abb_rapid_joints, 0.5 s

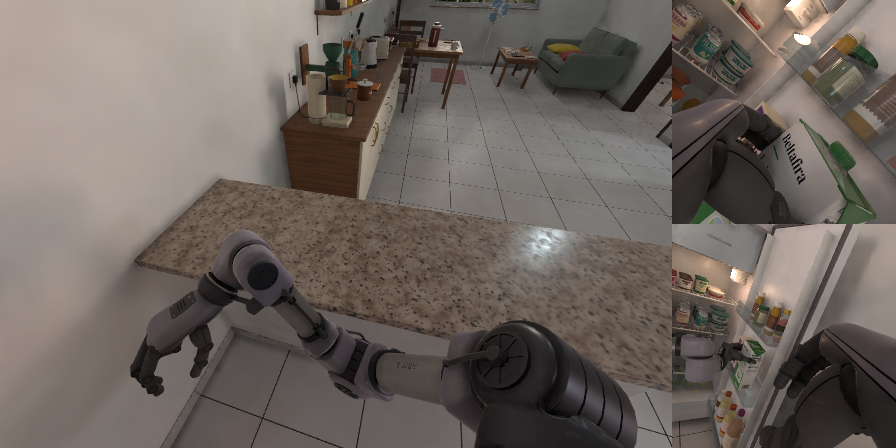R joints 29 5 124 67 -103 -8, 481 -87 1047, -5 49 -87, 50 76 41, 36, tips 15 21 125, 23 73 125, 5 72 125, -11 40 66, -27 38 59. L joints 9 8 91 113 50 -21, 611 403 846, 97 20 -11, 20 -98 -1, 83, tips 15 5 125, 25 -93 125, 5 -94 126, -15 -95 122, -37 -90 108. Torso joints 480. Base. Camera 194 -75 1517, 30 -65 -70, -91 -41 0
T_ROB_R: MoveAbsJ [28.6,5.1,123.6,67.4,-103.3,-7.9], vmax, fine, tool0;
T_ROB_R: g_MoveTo 36.3;
T_ROB_R: Set_thumb [15.1,21.2,124.5];
T_ROB_R: Set_index [22.8,72.6,125.0];
T_ROB_R: Set_middle [5.0,72.4,125.2];
T_ROB_R: Set_ring [-11.3,39.8,65.8];
T_ROB_R: Set_little [-27.0,37.6,59.5];
T_ROB_L: MoveAbsJ [8.8,8.5,90.8,112.5,50.5,-20.6], vmax, fine, tool0;
T_ROB_L: g_MoveTo 83.3;
T_ROB_L: Set_thumb [14.7,4.8,124.9];
T_ROB_L: Set_index [24.7,-93.2,125.4];
T_ROB_L: Set_middle [5.0,-93.8,126.0];
T_ROB_L: Set_ring [-15.1,-94.7,121.6];
T_ROB_L: Set_little [-37.1,-90.1,108.2];
Set_torso [479.5];
Set_base [0.0,0.0,0.0];

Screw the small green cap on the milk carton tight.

T_ROB_R: MoveAbsJ [28.6,5.2,123.6,67.5,-103.3,-7.8], vmax, fine, tool0;
T_ROB_R: g_MoveTo 36.2;
T_ROB_R: Set_thumb [15.2,21.3,124.5];
T_ROB_R: Set_index [22.3,72.6,125.0];
T_ROB_R: Set_middle [5.0,72.6,125.2];
T_ROB_R: Set_ring [-11.5,40.1,65.7];
T_ROB_R: Set_little [-27.2,37.6,59.3];
T_ROB_L: MoveAbsJ [20.4,6.5,70.3,103.2,47.1,-9.8], vmax, fine, tool0;
T_ROB_L: g_MoveTo 68.4;
T_ROB_L: Set_thumb [18.3,-24.3,126.9];
T_ROB_L: Set_index [28.7,-75.6,125.9];
T_ROB_L: Set_middle [4.5,-84.9,125.8];
T_ROB_L: Set_ring [-21.1,-90.0,122.9];
T_ROB_L: Set_little [-42.0,-88.4,108.7];
Set_base [0.0,0.1,0.0];
